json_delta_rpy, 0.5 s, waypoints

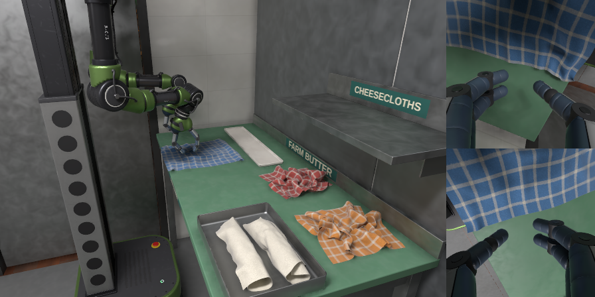R 327 -76 892, 20 -4 -98, 96 -16 21, 32, tips 0 -25 146, 12 24 146, -12 24 147. L 326 200 892, 21 4 -98, -96 -17 -21, 32, tips 0 25 145, 12 -24 147, -12 -24 147. Base. Camera 104 -1257 1393, 28 88 -39, 95 -31 -1

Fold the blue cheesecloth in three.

{"right": {"position": {"x": -32.8, "y": 4.8, "z": -3.8}, "rotation": {"roll": -0.6, "pitch": -5.7, "yaw": 3.2}, "grip": 0.28, "thumb": {"thumb_x": 0.0, "thumb_y": -2.0, "thumb_z": 0.0}, "index": {"index_x": 0.0, "index_y": 1.0, "index_z": 0.0}, "middle": {"middle_x": 0.0, "middle_y": 1.0, "middle_z": 0.0}}, "left": {"position": {"x": -35.3, "y": -5.2, "z": -4.9}, "rotation": {"roll": 0.7, "pitch": -5.6, "yaw": -2.9}, "grip": 0.27, "thumb": {"thumb_x": 0.0, "thumb_y": 1.0, "thumb_z": 0.0}, "index": {"index_x": 0.0, "index_y": -1.0, "index_z": 0.0}, "middle": {"middle_x": 0.0, "middle_y": -1.0, "middle_z": 0.0}}}
